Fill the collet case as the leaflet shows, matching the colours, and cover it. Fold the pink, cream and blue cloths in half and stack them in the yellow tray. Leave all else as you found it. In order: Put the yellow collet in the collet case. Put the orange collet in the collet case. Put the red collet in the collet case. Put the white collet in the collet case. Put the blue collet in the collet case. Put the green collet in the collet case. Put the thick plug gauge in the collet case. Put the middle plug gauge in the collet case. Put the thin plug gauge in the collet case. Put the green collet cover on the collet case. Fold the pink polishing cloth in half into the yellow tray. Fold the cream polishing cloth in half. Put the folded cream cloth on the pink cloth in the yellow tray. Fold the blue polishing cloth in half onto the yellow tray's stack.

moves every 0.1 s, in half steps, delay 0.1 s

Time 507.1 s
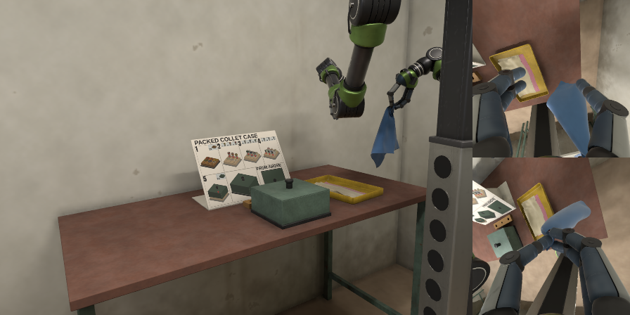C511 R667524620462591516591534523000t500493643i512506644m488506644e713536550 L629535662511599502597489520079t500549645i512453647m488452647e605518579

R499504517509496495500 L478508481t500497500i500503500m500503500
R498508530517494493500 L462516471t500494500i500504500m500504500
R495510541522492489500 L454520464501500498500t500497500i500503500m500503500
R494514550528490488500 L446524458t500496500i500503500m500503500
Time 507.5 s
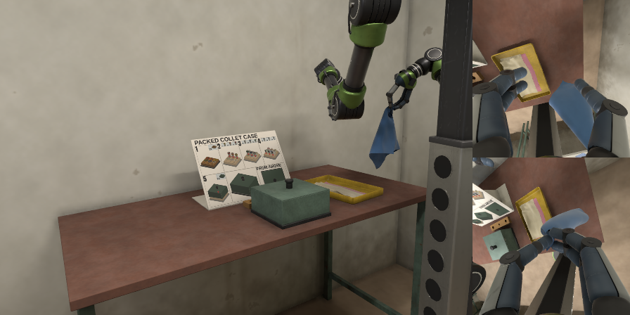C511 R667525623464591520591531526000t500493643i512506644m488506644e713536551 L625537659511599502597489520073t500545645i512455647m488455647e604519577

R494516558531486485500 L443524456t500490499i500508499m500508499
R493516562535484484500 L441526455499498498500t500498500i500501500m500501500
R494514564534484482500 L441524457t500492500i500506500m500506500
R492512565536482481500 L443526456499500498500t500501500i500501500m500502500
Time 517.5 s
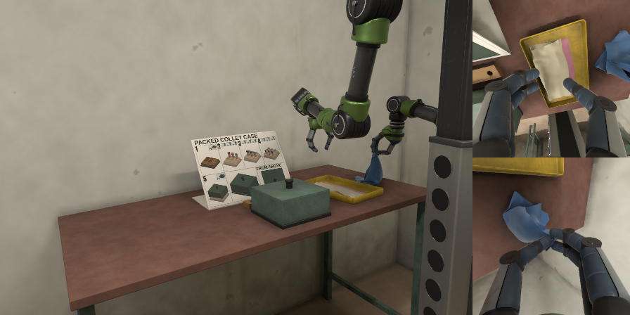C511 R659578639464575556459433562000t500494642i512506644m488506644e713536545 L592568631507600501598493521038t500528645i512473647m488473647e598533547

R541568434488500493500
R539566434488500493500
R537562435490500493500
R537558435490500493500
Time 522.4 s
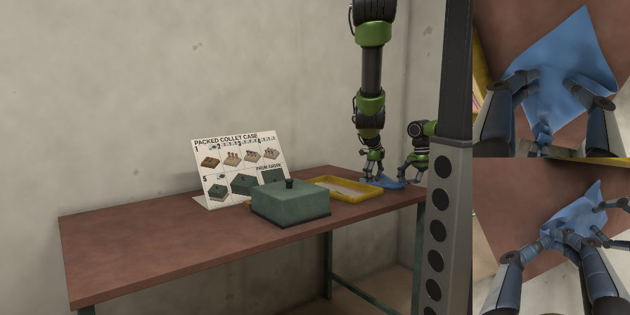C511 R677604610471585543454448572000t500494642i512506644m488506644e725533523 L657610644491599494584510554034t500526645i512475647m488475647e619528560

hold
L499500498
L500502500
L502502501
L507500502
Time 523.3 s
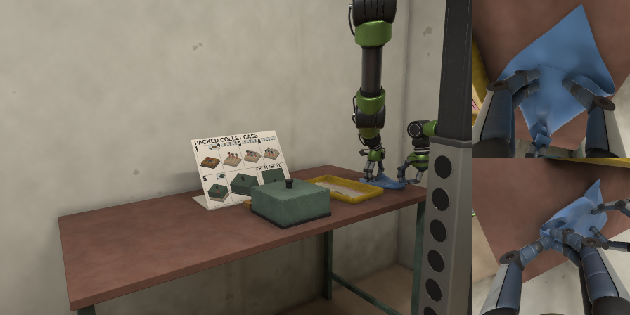C511 R677604609471585543453448572000t500494642i512506644m488506644e725533523 L659611645491599494584510554034t500526645i512475647m488475647e620527562

L520502513
L523502514t500502501
L520502513
L520502513t500504501
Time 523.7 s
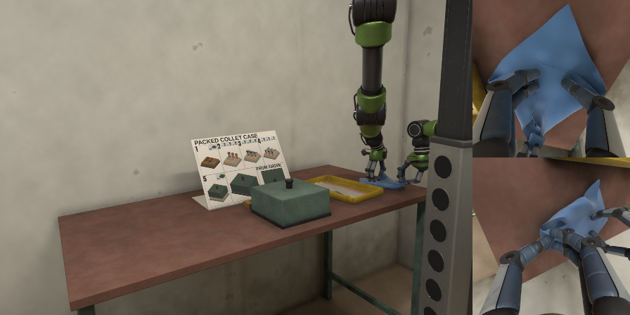C511 R677604609471585543453448572000t500494642i512506644m488506644e725533523 L662611647491599494584511554031t500523645i512475647m488475647e622525565

L518502511t500505501
L517502509
L515502508t500506502
L510502505t500506502
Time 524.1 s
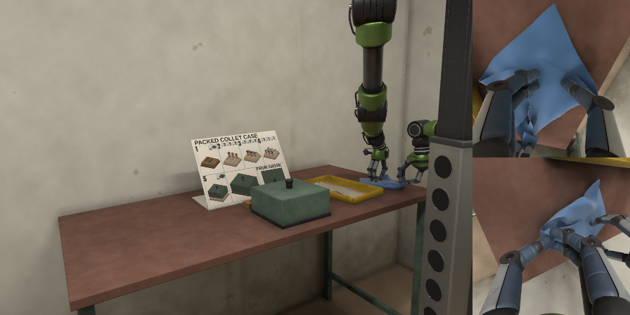C511 R677604609471585543453448572000t500494642i512506644m488506644e725533523 L665611649491599494584510554032t500524645i512475647m488475647e624522569

Lt500507502
Lt500508502
hold
Lt500508502
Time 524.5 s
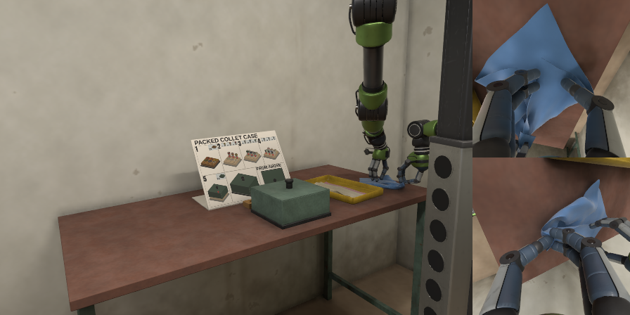C511 R677604609471585543453448572000t500494642i512506644m488506644e725533523 L666611650491599495584510554032t500524645i512475647m488475647e625521570

Lt500509502
hold
L499500498
L499494496t500509501
L496482495
L491470492t500507501i500499500m500499500
L483458484t500502500
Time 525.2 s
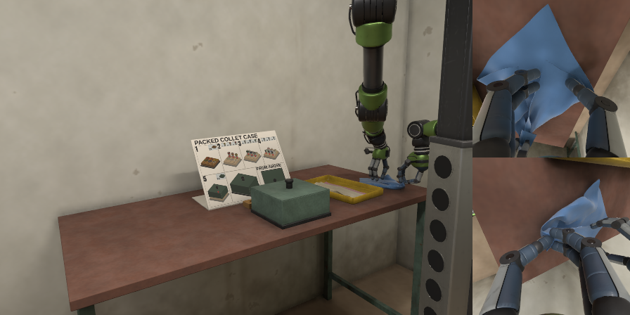C511 R677605610471585543454448572000t500494642i512506644m488506644e725533523 L666610650491599494584510554040t500532646i512475647m488475647e625522569

L471454473t500497499i500498500m500498500
L457458459t500495499
L444466450
L439480447
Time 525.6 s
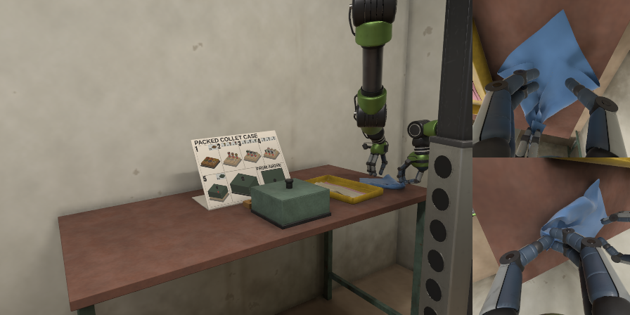C511 R677604609471585543454448572000t500494642i512506644m488506644e725533523 L662603646491599495584510554040t500530646i512473647m488473647e621526562

L444490452
L461496466t500499500
hold
L493498492
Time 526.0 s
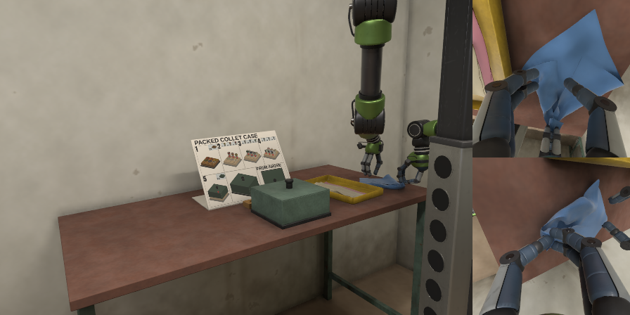C511 R677604609471585543453448572000t500494642i512506644m488506644e725533523 L653601639491599495584510554039t500529646i512473647m488473647e616531552

hold
hold
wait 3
L498500499
hold
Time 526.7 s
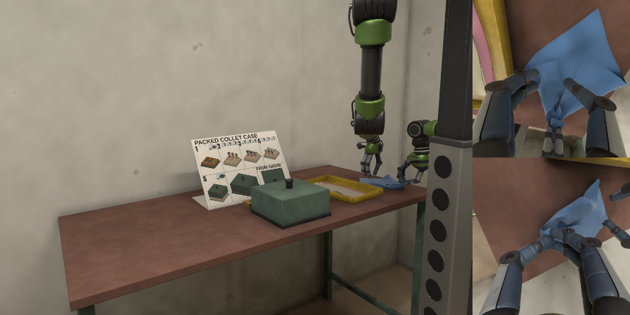C511 R677604609471585543453448572000t500494642i512506644m488506644e725533523 L653601639491599494584510554038t500528646i512473647m488473647e615531551

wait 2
L496502493503494497500t500499500i500501500m500501500
L494506487505490496500t500496500i500504500m500504500
L491514482508484493500t500495499i500504499m500504499
L489518478510480493500t500496500i500503500m500503500
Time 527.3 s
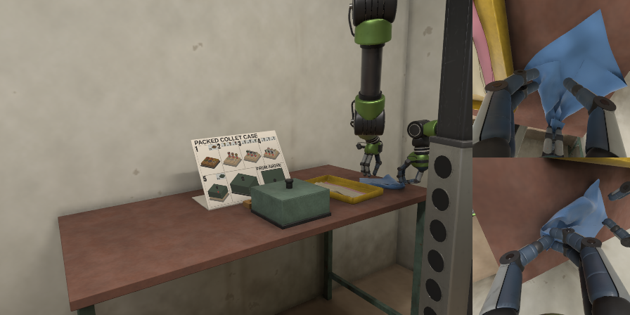C511 R677604610471585543454448572000t500494642i512506644m488506644e725533523 L652602638492600495583509556036t500527646i512474647m488474647e615532550

L489524476510478493500t500496499i500503499m500503499
L490526480510480493500t500490497i500508498m500507498
L494530487t500497500i500502500m500502500
L498532492t500502501i500499501m500500501
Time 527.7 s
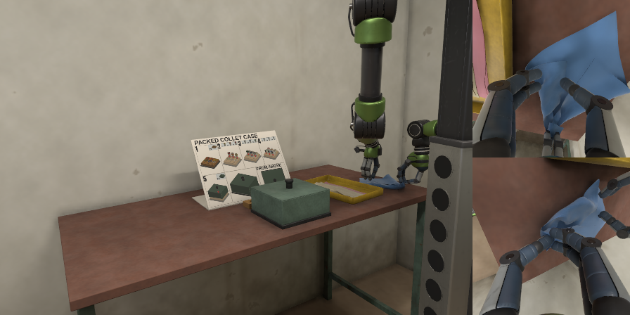C511 R677604609471585543453448572000t500494642i512506644m488506644e725533523 L651605635496600500576503565025t500521645i512479646m488478646e612534543

L499528498
L499522498
hold
Lt500501500
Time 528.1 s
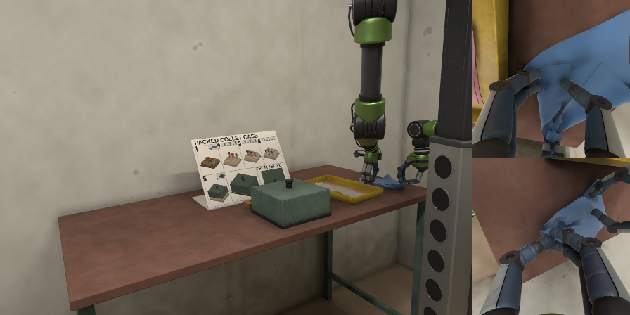C511 R677604610471586543453448572000t500494642i512506644m488506644e725533523 L651610635497600501574501567027t500522645i512478647m488478647e612534542

hold
hold
L499500498
L500502500
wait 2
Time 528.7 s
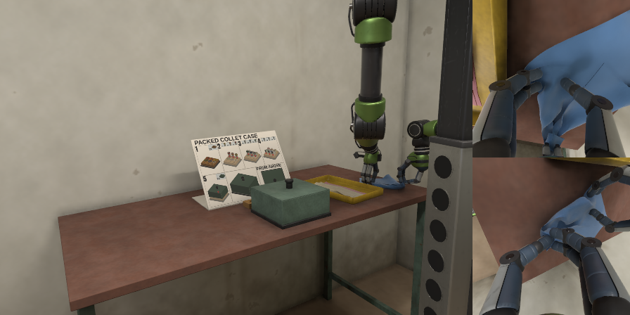C511 R677604609471585543453448572000t500494642i512506644m488506644e725533523 L651611635497600501574501567028t500523645i512478647m488478647e612534543

L499502498
hold
hold
L499502498
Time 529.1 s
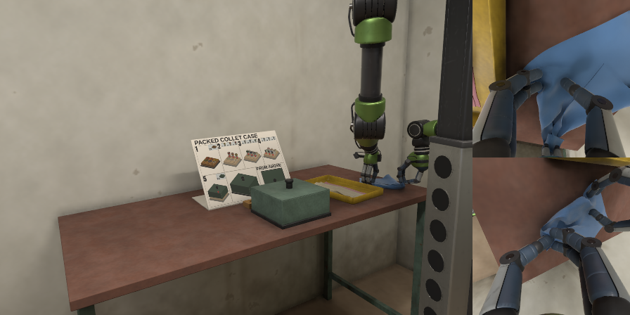C511 R677604609471585543453448572000t500494642i512506644m488506644e725533523 L651611635497600501574501567028t500523645i512478647m488478647e612534543

hold
hold
L499502498
Lm500499500
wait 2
L501502498t500498500i500502500m500502500
L502502499t500494498i500505499m500505499
Lt500491497i500507498m500507498
L502502501t500491497i500508498m500507498
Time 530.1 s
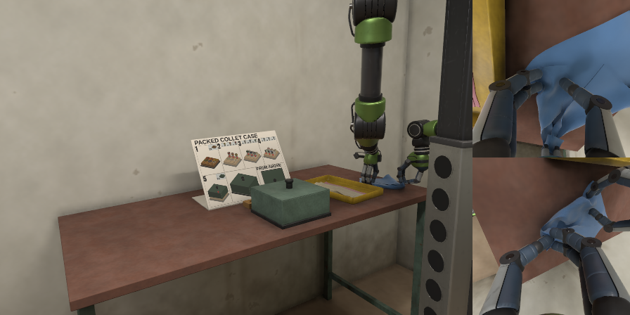C511 R677604609471585543453448572000t500494642i512506644m488506644e725533523 L651612635497600501574501567023t500520645i512479646m488480646e612534543

L504500501m500505499
L504500501i500504499m500504499
L504500501t500498500i500504500m500504500
L502502501t500498500
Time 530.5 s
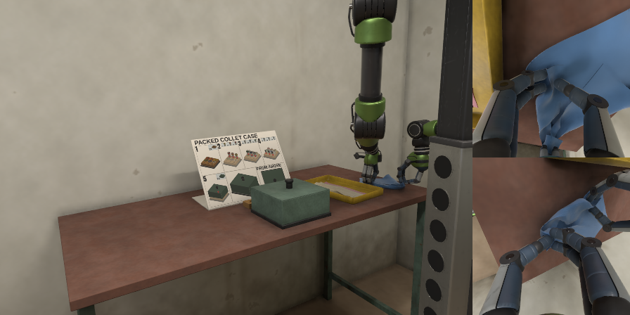C511 R677604610471586543454448572000t500494642i512506644m488506644e725533523 L651612635497600501574501567010t500513642i512486645m488486645e613534544

L502500501t500498500i500503500m500503500
L502502501t500497500i500503500m500503500
L505502503
Lt500497500i500503500m500503500
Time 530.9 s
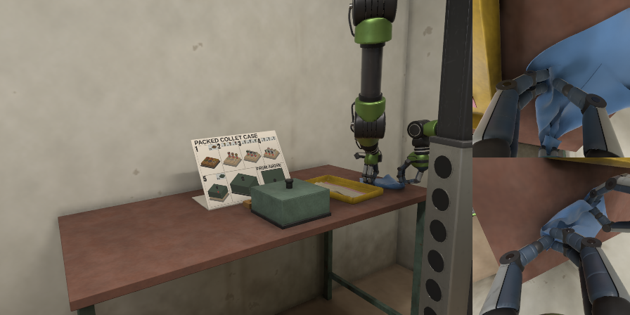C511 R677604609471585543453448572000t500494642i512506644m488506644e725533523 L652612636497600501574501567005t500510642i512489645m488488645e613533544

L505502503i500503499m500504499
L505502503m500505499
Lt500498499i500503499
L502500501
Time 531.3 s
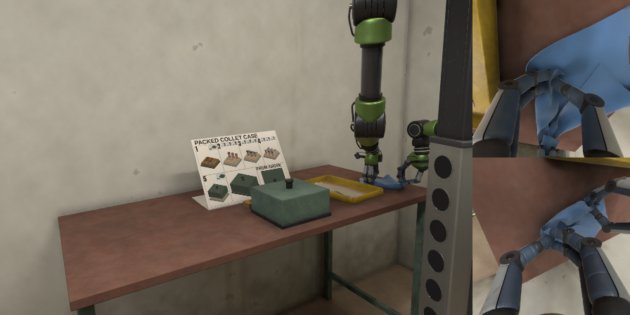C511 R677604609471585543453448572000t500494642i512506644m488506644e725533523 L652612636497600501574501567002t500508642i512491645m488488645e613533545

hold
hold
Lt500498500m500504499
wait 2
Lt500493497i500506498m500508497
Lt500490495i500509496m500511496
L501498498t500490495i500510496
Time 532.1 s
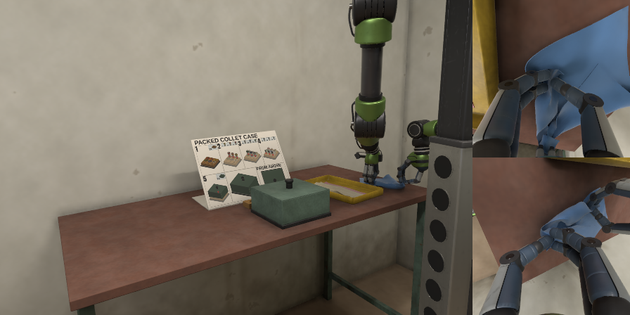C511 R677604610471585543453448572000t500494642i512506644m488506644e725533523 L653612637497600501574501567000t500507642i512491645m488490645e613533545

Lt500490495m500511496
hold
hold
L500500500
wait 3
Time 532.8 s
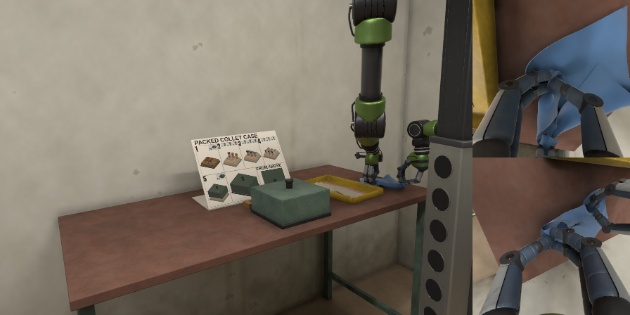C511 R677604609471585543454448572000t500494642i512506644m488506644e725533523 L653612637497600501574501567000t500507642i512491645m488491645e613533545

L499496498
L499494498
L499488496
L497484497
L496478495
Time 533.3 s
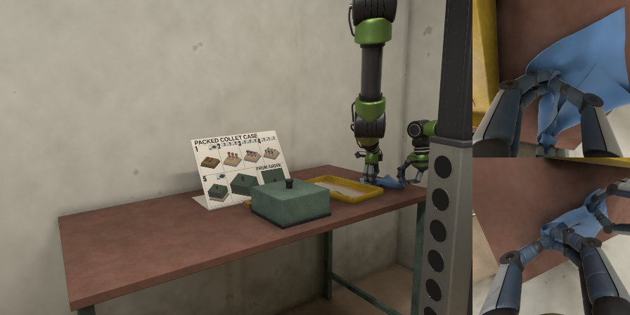C511 R677604610471585543454448572000t500494642i512506644m488506644e725533523 L653611637498600501574501567000t500507642i512491645m488492645e613533545

L494474495
L494470495
L492470494
L492470494
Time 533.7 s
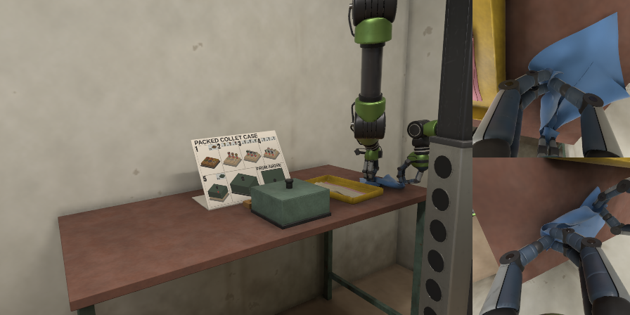C511 R677604610471585543454448572000t500494642i512506644m488506644e725533523 L652607636498600502574501567000t500507642i512491645m488492645e613534544

L494474493
L496482495
hold
hold
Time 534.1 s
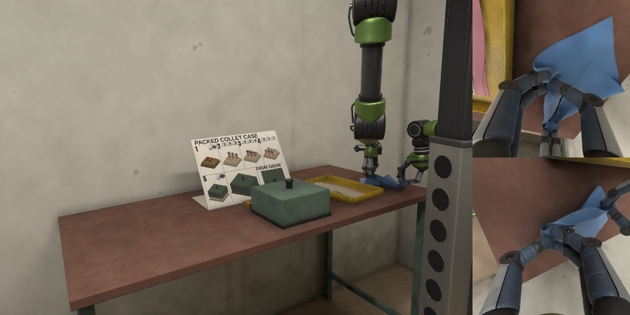C511 R677604609471585543454448572000t500494642i512506644m488506644e725533523 L651603635498600501574501567000t500507642i512491645m488492645e612534542

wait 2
R499496498500504500500 L500496500
R499494498501508502500 L500494500
R499490496499510502500 L499490498
R499488496499514504500 L498488499
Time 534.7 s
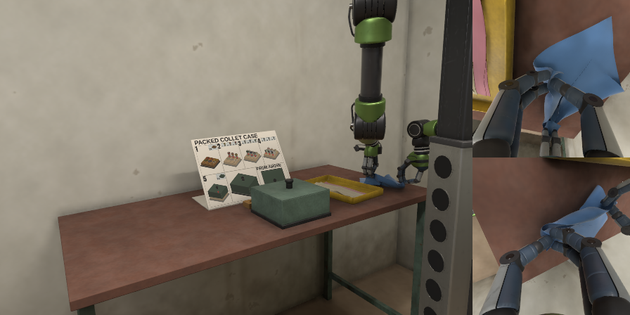C511 R677604610472585544455448573000t500494642i512506644m488506644e725533523 L651603636498600501574501567000t500507642i512491645m488492645e612534542

R499486498500516506500 L498486499
R499484498500518506500 L498484499
R499482498500520506500 L498482499
R499480496500522506500 L498480499
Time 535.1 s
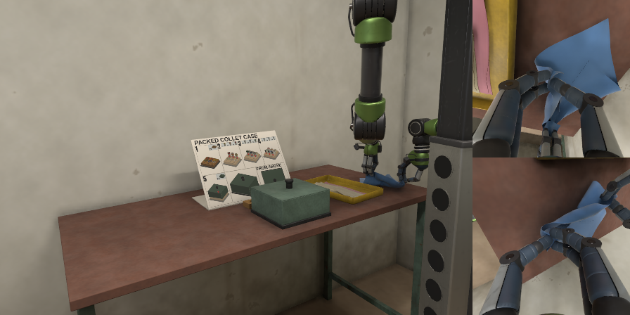C511 R677602609473585546462447576000t500494642i512506644m488506644e726533522 L651601636498600501574501567000t500507642i512491645m488492645e612534542

R499478496500526508500 L498478501
R499476496499528511500 L498476501
R499474498499530511500 L499474502
R499472498499532511500 L499472504500502500500
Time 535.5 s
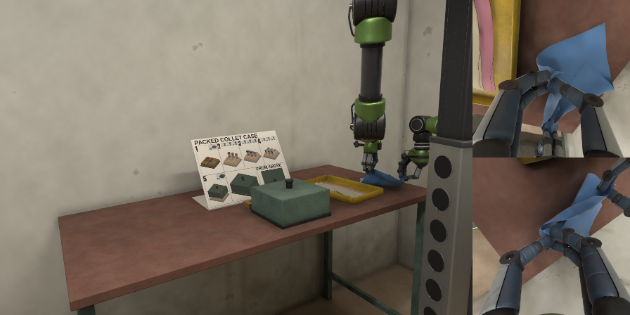C511 R677599609476584549475446581000t500494642i512506644m488506644e727532521 L651597636498600501574501567000t500507642i512491645m488492645e612534542

R500468500497534511500 L500470508500504500500
R500468500495536512500 L501468510500506500500
R502466499495538512500 L502466514500506500500
R502466499496538514500 L502466514500508500500
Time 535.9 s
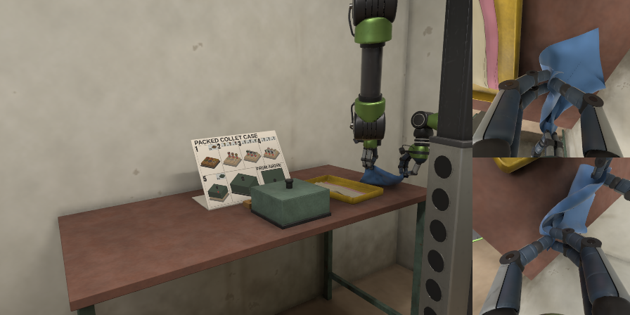C511 R677594610480583552494446584000t500494642i512506644m488506644e727532519 L651593637498600502576501566000t500507642i512491645m488492645e612534543

R502466499496536514500 L505466517500508500500
R502466499494536514500 L507466517500510500500
R502466499493536512500 L508466521499510498500
R502466499493536512500 L511466522499512498500
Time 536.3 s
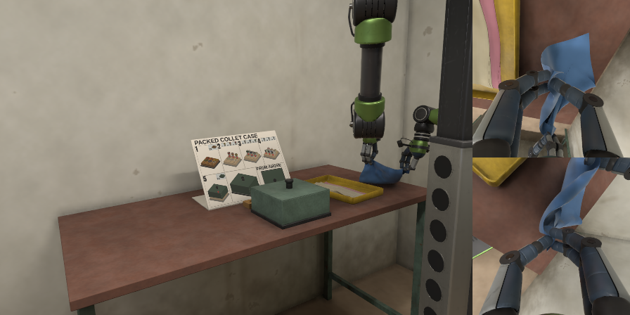C511 R678589610485583553516449585000t500494642i512506644m488506644e727531518 L651588640498600502578501562000t500507642i512491645m488492645e613533546

R502466501493534512500 L511466524500512500500
R502464501491534513500 L513466523500514500500
R502464501491534513500 L515466523500514500500
R503464503491534513500 L518466524499514498500
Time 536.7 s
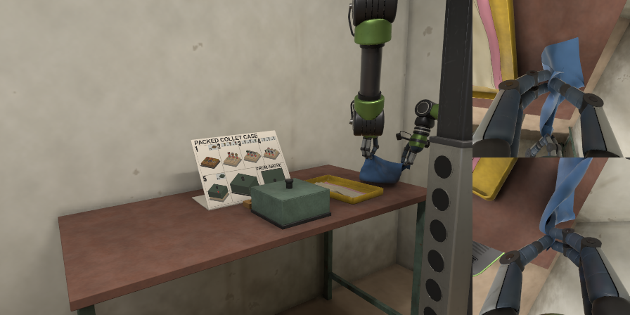C511 R678584610490585552536455582000t500494642i512506644m488506644e726531517 L653582644498600502582501557000t500507642i512491645m488492645e614532551

R505466503491532513500 L518466526499514498500
R505466503489532514500 L520466525499516498500
R504466501489530514500 L520466525498516501500
R504466501489530512500 L521466523500516500500i500510496
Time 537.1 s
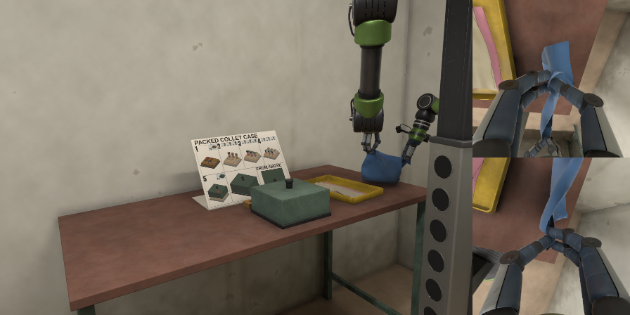C511 R679578611493587549554462575000t500494642i512506644m488506644e725532517 L656577648499600501587500550000t500507642i512491645m488492645e616529557

R504464501487530512500 L523464522500516500500
R503464503487530512500 L525466522499516498500
R503464503487530512500 L525466522499516498500
R503466503487528512500 L525466520499514498500
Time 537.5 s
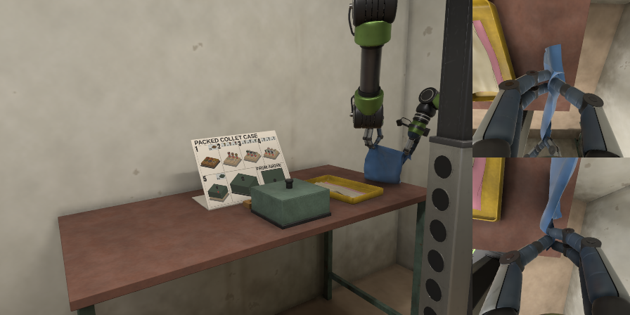C511 R680573611494590544568471567000t500494642i512506644m488506644e723532518 L660572653499600501591501542000t500507642i512491645m488492645e618526563

R505466503487528512500 L524466518500514500500
R505466503487526512500 L523464516500514500500
R504464501487526512500 L525466514500514500500
R502464501485526513500 L524466512499512498500
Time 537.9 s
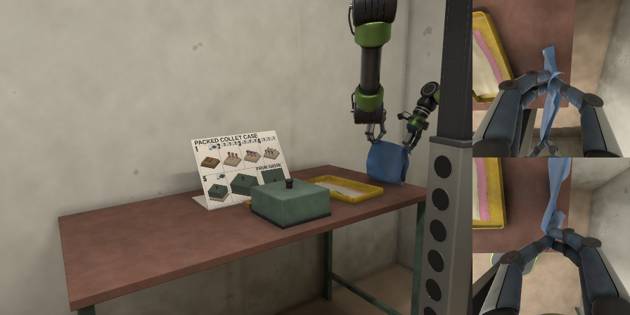C511 R681567612495592538580481557000t500494642i512506644m488506644e721533520 L664567656499600501594500534000t500507642i512491645m488492645e621523568

R502464501485526513500 L524466510499512498500
R504466501485524513500 L521464508500512500500
R504466501485524513500 L519466507500510500500
R502466501485522513500 L518466505500510500500
